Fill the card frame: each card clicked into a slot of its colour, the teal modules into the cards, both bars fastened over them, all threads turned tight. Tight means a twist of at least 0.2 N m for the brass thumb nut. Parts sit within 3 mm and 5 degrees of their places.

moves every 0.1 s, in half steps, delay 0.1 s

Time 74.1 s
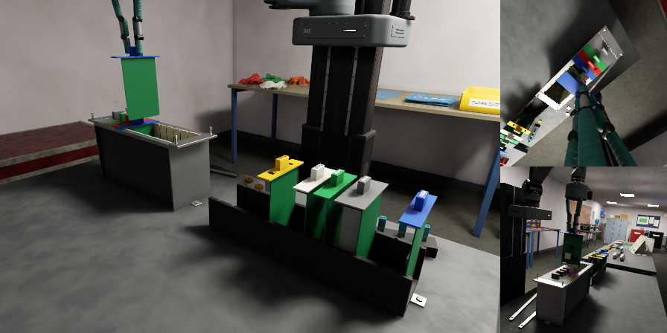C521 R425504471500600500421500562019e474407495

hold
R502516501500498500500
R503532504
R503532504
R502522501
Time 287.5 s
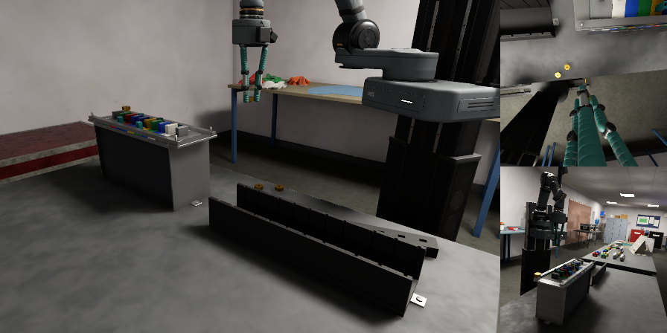C521 R501532478499600500400499497023e550430494

R498490499
hold
hold
hold
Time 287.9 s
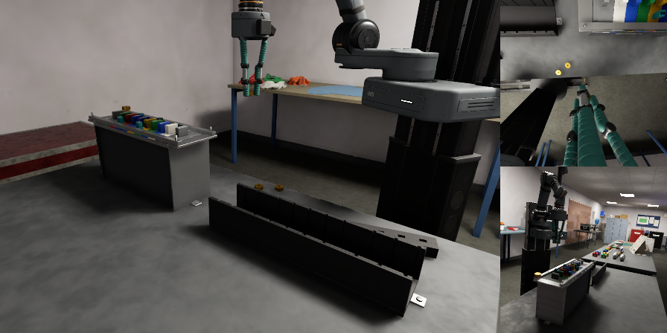C521 R500531477500600500400500495023e550430493

R500490500e500492500
R500476500e500476500
R500460500e500462500
R500450500e502456501
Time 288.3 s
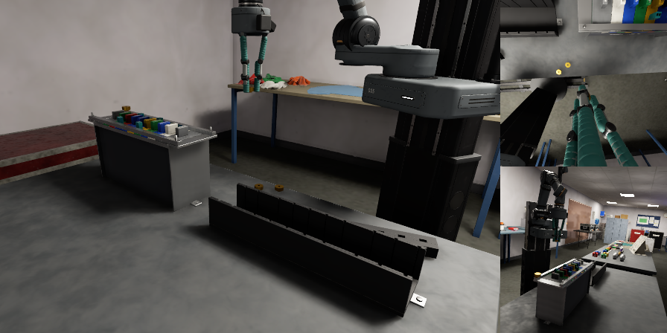C521 R500526477500600500400500495023e550425494

R500448500e502456501
R500452500e500458500
R500458500e500458500
R501460498e498458499
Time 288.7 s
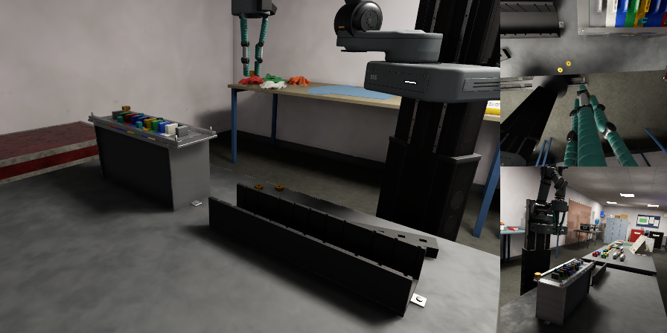C521 R500516477500600500400500495023e551418494

R501468498e495460497
R500484500e494472499
Re496490500
hold
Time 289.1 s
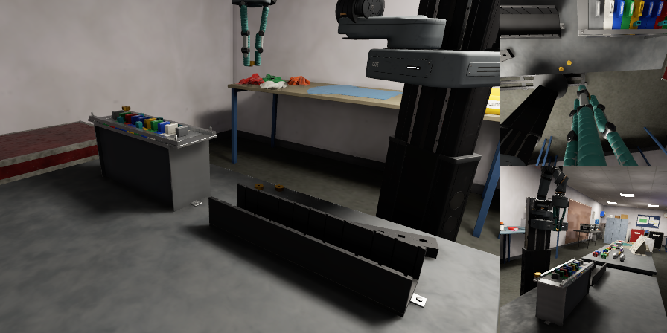C521 R500511477500600500400500495023e550410493

R500498500
hold
hold
R493502492500492500500
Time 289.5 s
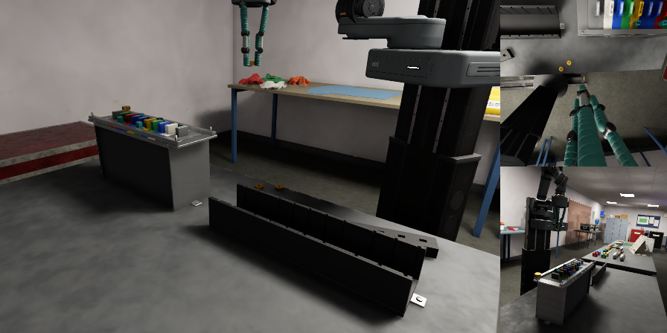C521 R500511477500600500400500495023e550410494

R483508480500484500500
R471514468500476500500
R464516460500468500500
R462516455500464500500
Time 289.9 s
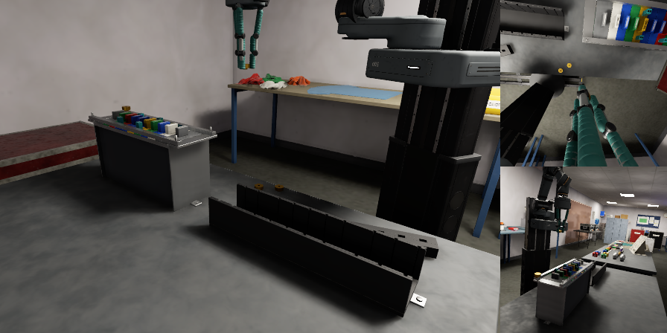C521 R495513471501600500403501477023e544413489

R461518456499466502500
R461518456499466502500
R461516456499464502500
R462518455499464502500
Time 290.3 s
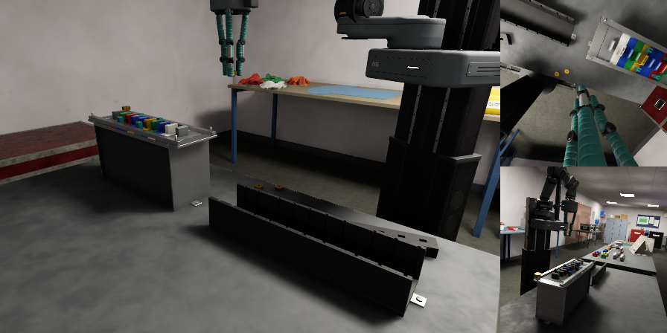C521 R488517462501600500411501455023e537417483

R462518455499466502500
R461518456499466502500
R461516456499466502500
R461518456499466502500
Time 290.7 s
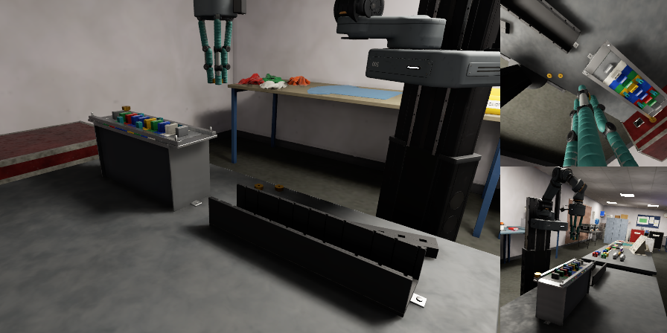C521 R480521452501600500426501433023e529423476

R461518456499466502500
R461518456499464502500
R461518456499464502500
R461518456499466502500
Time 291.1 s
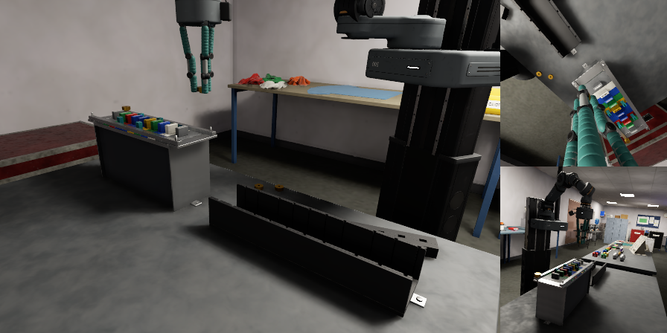C521 R471525443501600500446501416023e522432467

R461518456499466502500
R463516457499466502500
R466516461499464502500
R471514468499470502500
